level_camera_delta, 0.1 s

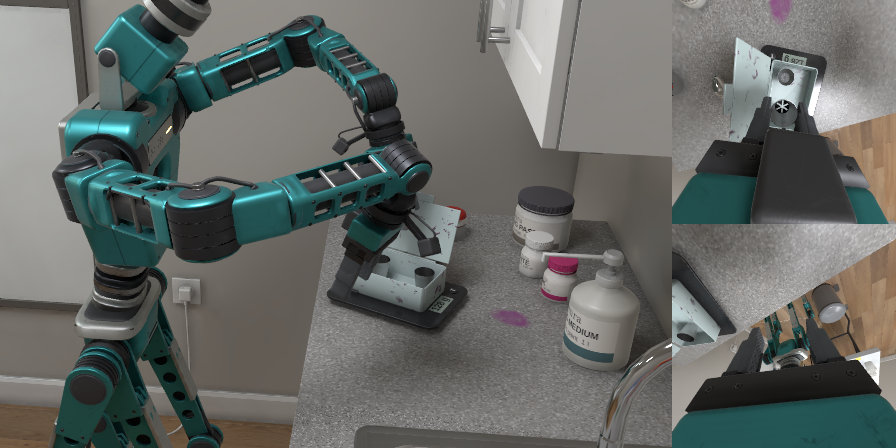R 46 622 1130, -30 94 16, -47 0 -88, 60. L 143 610 1373, 29 94 -17, -49 0 -87, 36. Camera 786, 1 43 91, 100 -3 0

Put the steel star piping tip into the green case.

R500500500 L497540487499501500464
